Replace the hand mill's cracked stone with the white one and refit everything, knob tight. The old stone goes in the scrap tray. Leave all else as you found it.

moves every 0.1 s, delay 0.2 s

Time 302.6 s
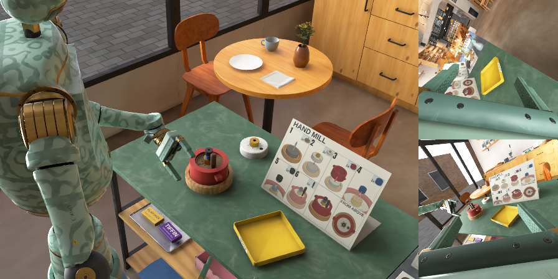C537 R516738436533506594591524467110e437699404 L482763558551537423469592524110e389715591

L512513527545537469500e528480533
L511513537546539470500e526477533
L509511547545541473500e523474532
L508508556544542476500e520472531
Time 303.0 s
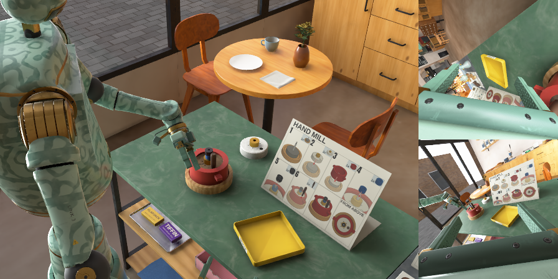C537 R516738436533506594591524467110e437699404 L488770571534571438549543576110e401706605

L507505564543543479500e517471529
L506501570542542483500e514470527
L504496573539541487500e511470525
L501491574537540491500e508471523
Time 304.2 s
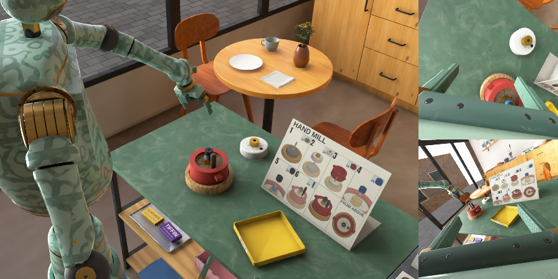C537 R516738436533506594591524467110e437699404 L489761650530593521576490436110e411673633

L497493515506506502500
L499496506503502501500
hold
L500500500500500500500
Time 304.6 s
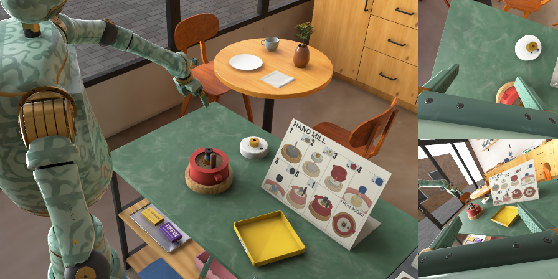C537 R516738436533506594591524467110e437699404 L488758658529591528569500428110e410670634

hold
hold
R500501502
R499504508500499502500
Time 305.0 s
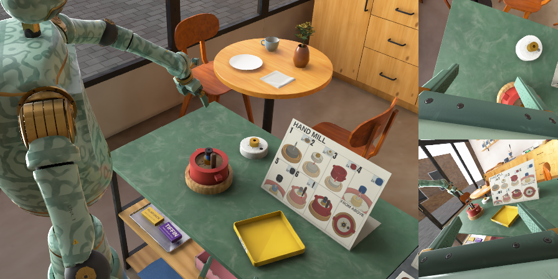C537 R516738436533506594591524467110e437699404 L488758658529591528569500428110e410670634

R499509519499496506500
R498515533498494509500
R497520546498492511500
R495523558496490514500
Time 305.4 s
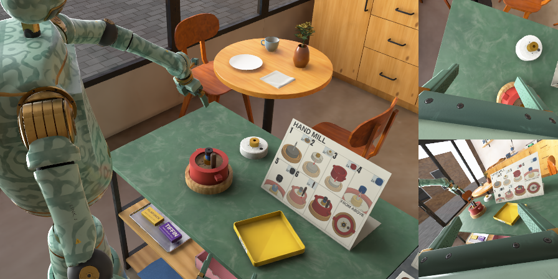C537 R515744448525511596590533473110e439700407 L488758658529591528569500428110e410670634

R492524568494488515500
R489524577492486515500
R486522584489485514500e523505531
R483518588486484512500e525502534
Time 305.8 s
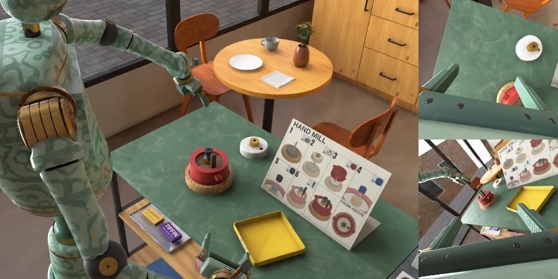C537 R512753475506521598586549484110e446704418 L488758658529591528569500428110e410670634

R480514589484484509500e526500538
R479509588482485505500e526497541
R478505583480487501500e526493541
R478500578480488496500e526488542
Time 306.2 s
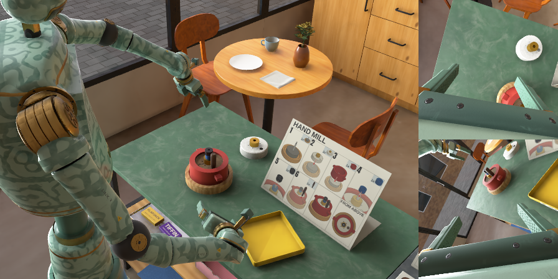C537 R503760519476545586581559492110e458705435 L488758658529591528569500428110e410670634

R480497571482489491500e525484542
R482494564484491487500e523481541
R485492555486493484500e520479538
R487490549489494482500e517478535
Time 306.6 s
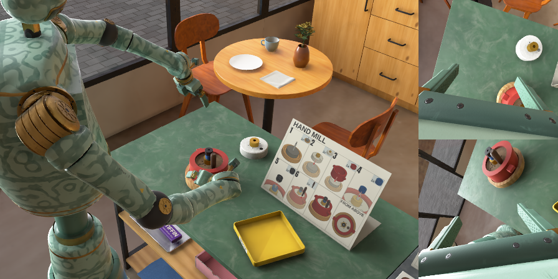C537 R495759550473569567590544491110e469698454 L488758658529591528569500428110e410670634

R489489542493495482500e515478532
R491488535495495483500e512478529
R493489529497495485500e509479525
R494491523498496487500e507481521
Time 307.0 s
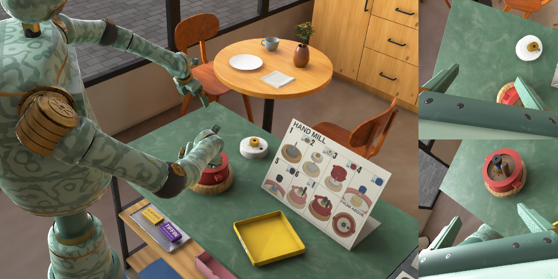C537 R490754568488581557598517495110e475688469 L488758658529591528569500428110e410670634

R495492518499497489500e505484517
R496494513500497491500e504487512
R497496508500498494500e503491508
R498497504500499497500
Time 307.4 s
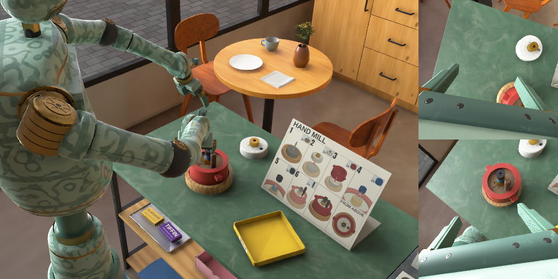C537 R488751575498583556600503499110e478681477 L488759658529591528569500428110e410670634

hold
hold
hold
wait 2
R500499500
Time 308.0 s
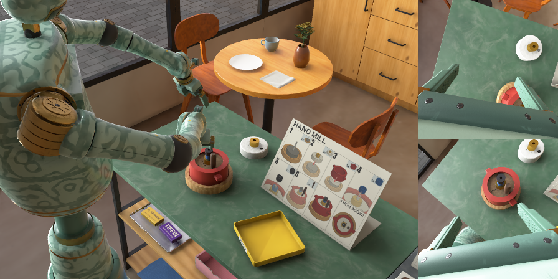C537 R488751576500583556600500500110e478680478 L488758658529591528569500428110e410670634

hold
Re502501499 L499499499e498501502
Le497502503
Re504503498 Le497503503
Re504504498 Le498503503
Re504505498 Le497504503
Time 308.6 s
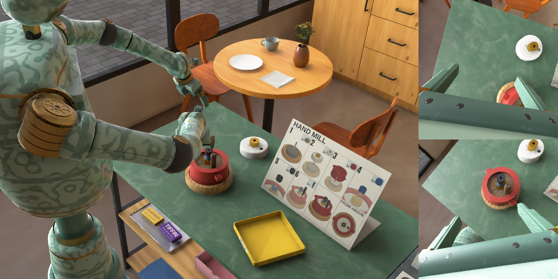C537 R488751576500583556600500500110e479681477 L488758658529591528569500428110e409671635

Re505505498 Le497505504
Re505505497 Le496506504
Re506506497 Le496506504
Re506506497 Le496506505
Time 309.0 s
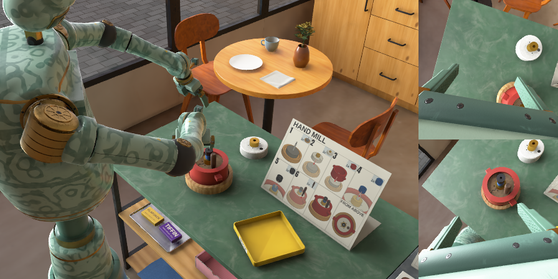C537 R488751576500583556600500500110e481683476 L488758658529591528569500428110e408674637

Re506507497 Le495507505
Re507507498 L500499499e495509505
R500498500e507507498 Le495509505
Re507508497 Le495509505
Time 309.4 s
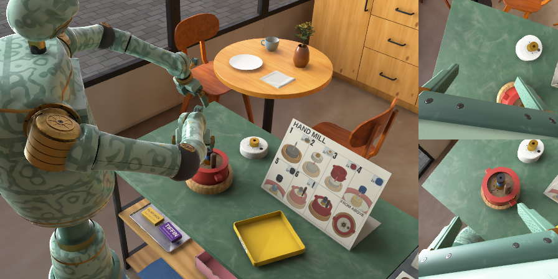C537 R488751576500583556600500500110e484686475 L488758658529591528569500428110e406677639

Re507508498 Le495510505
Re507509498 Le495511505
Re508509498 Le495511505
Re508509499 Le495512505
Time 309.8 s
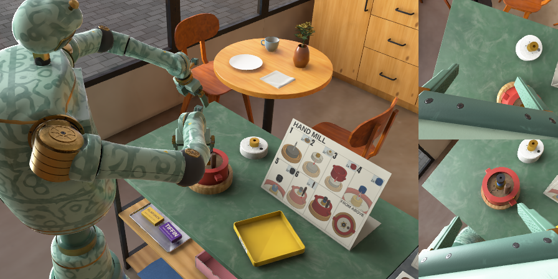C537 R488750576500583556600500500110e487690474 L488758658529591528569500428110e404681641

Re508509499 L499499499e495512505
Re508510499 Le495512505
Re507510499 Le496514504
Re507509500 Le497513504
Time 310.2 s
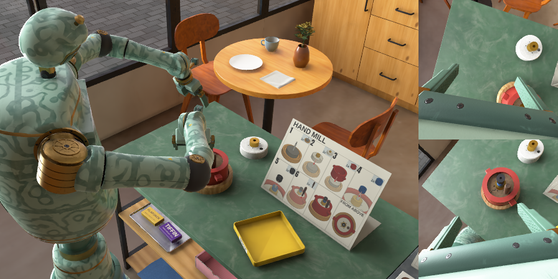C537 R488750576500583556600500500110e491694473 L488758658529591528569500428110e402687643

Re507509500 Le497513504
R500500500e507510500 Le497514504
Re507509500 Le497514503
Re507509500 L500499499e497513503
